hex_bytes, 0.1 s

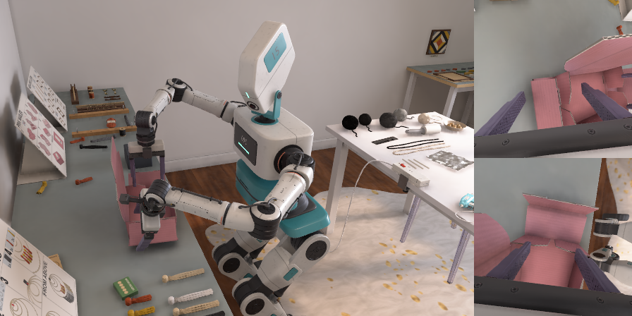R -311 818 1363, 0 100 -1, 96 1 28, 95. L -285 828 1075, -36 83 43, -20 -52 83, 120. Base. Camera 907, 2 46 89, 100 -4 0

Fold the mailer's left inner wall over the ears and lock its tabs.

80080080080080080040F80986F8087588137CC27D800800800
